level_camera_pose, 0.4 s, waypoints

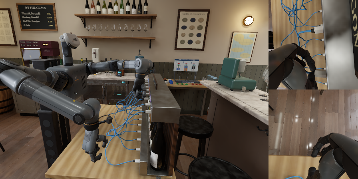R -137 457 547, 38 80 47, -46 60 -66, 12, tips 17 26 108, 26 66 109, 6 44 75, -13 40 66. L 62 306 825, 25 75 -62, 45 -65 -61, 0, tips 15 -38 107, 25 -55 109, 6 -45 63, -14 -43 56. Base. Camera 636, 1 28 96, 100 -2 0
R466614387538580547454560434012t500500500i500500500m500500500r500500500 L515577456525575438545435439000t500500500i500500500m500500500r500500500 B500500500

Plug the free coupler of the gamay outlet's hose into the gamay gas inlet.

Ri500500499m500500499r500500499 L520576456528573437541432440000t504489494i499512492
